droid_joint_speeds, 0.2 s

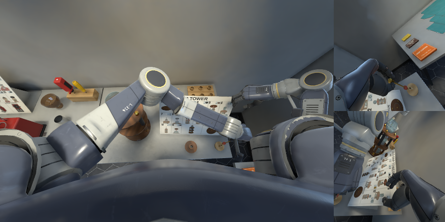R joints 99 49 -72 97 90 -100 -75, 334 -369 312, 2 5 -100, 34 94 5, 33, tips 15 23 124, 24 70 125, 7 70 125, -10 40 66, -22 39 59. L joints -42 72 -106 62 57 -31 34, 189 -355 212, 1 -6 -100, 0 100 -6, 8, tips 15 -33 124, 24 -55 126, 7 -57 125, -10 -41 59, -22 -40 53. Torso joints 769. Base. Head -3 66. Camera 92 -7 827, 41 -2 -91, -5 -100 0

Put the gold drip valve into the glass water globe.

[0.00, -0.01, -0.01, 0.00, -0.01, 0.01, 0.00, 0.65, 0.000, 0.000, 0.000, 0.000, 0.000, 0.000, 0.000, 0.000, 0.000, 0.000, 0.000, 0.000, 0.000, 0.000, 0.000, 0.55, 0.27, -0.01, 0.63, 0.07, -0.20, 0.06, 1.00, 0.000, 0.000, 0.000, 0.000, 0.000, 0.000, -0.004, 0.006, -0.001, 0.000, 0.000, 0.000, 0.000, 0.000, 0.000, 0.003, 0.000, 0.000, 0.00, 0.00, 0.00]
